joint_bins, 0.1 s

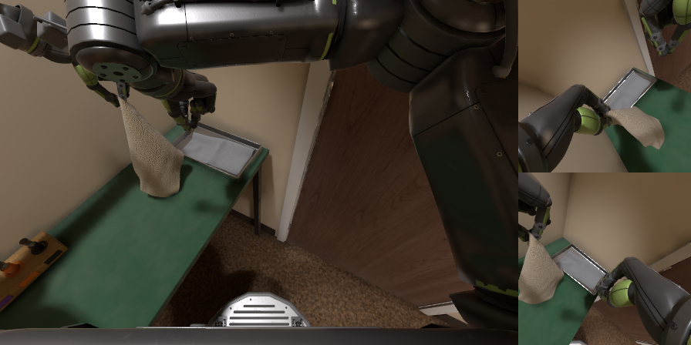R joints 115 -7 -89 89 78 -96 114, 428 145 290, 5 13 -99, 96 -29 1, 0, tips 13 42 124, 23 48 125, 6 53 125, -10 41 61, -22 40 55. L joints 111 65 -92 90 110 -71 -17, 509 314 288, -1 0 -100, -73 68 1, 0, tips 15 -41 124, 25 -50 126, 6 -51 125, -10 -43 56, -22 -42 51. Torso joints 391. Base. Head 0 52. Camera 98 3 553, 62 0 -79, 0 -100 0

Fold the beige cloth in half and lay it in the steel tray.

128 128 128 128 128 128 128 0 128 128 128 128 128 128 128 128 128 128 128 128 128 128 128 128 128 128 128 128 128 128 0 128 128 128 128 128 128 128 128 128 128 128 128 128 128 128 128 128 128 128 128 128
